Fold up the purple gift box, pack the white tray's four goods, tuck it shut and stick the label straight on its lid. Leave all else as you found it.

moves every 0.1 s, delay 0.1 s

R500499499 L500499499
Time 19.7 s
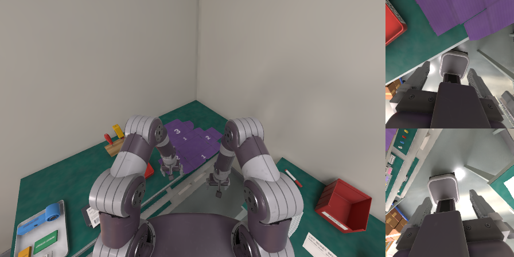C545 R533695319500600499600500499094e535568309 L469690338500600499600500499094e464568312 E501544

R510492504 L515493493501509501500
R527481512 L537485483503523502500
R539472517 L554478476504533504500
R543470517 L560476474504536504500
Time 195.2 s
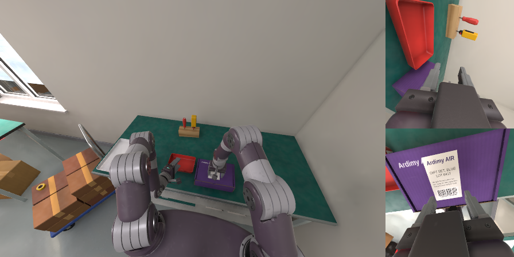C545 R538700341500600501598500482071e542578312 L477685357543530585506405530055e448604329 E512544

R554478491
R554477491500500499500
R554477491
R553478491 L500499499
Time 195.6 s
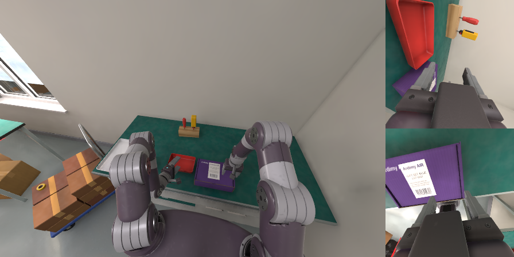C545 R559690337499600501598501482071e557569307 L476685357543530585506405530070e447604329 E512544

R553478491
R553478491499500499500
R549479491
R532486494
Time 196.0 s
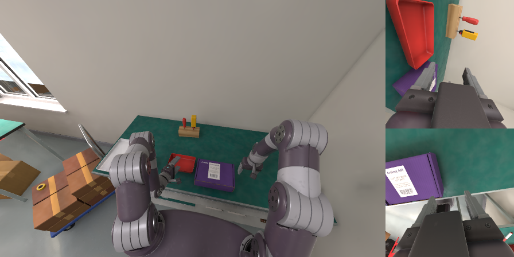C545 R580681334499600501598501482071e570563300 L477685357543530585506405530070e448604329 E512544

R514493497
hold
hold
hold
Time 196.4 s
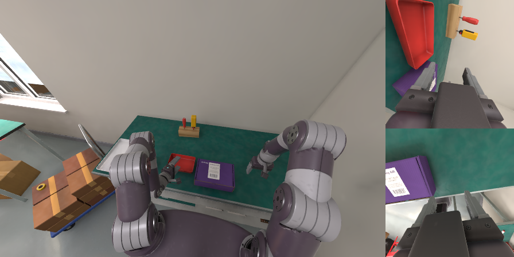C545 R588678333499600500598501482071e574562297 L476685357543530585506405530070e447604329 E512544

hold
hold
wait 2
L499499499
hold
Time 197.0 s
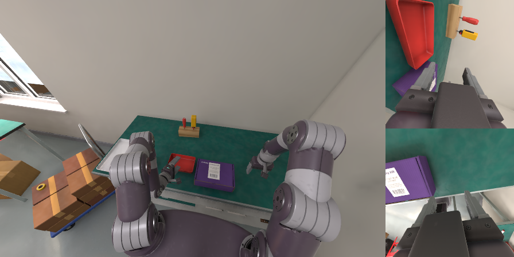C545 R588678333500600500598500482071e574562297 L477685357543530585506405530070e448604329 E512544

hold
hold
hold
hold
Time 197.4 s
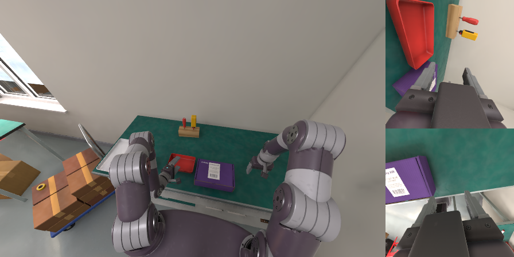C545 R588678333500600500598500482071e574562297 L476685357543530585506405530070e447604329 E512544

hold
hold
hold
hold
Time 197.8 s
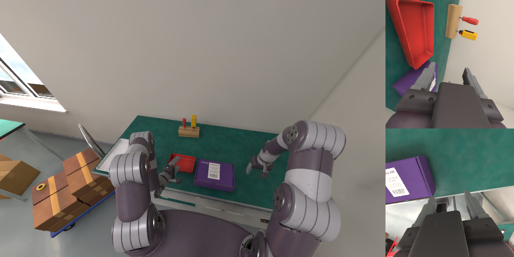C545 R588678333500600500598500482071e574562297 L476685357543530585506405530070e447604329 E512544

done
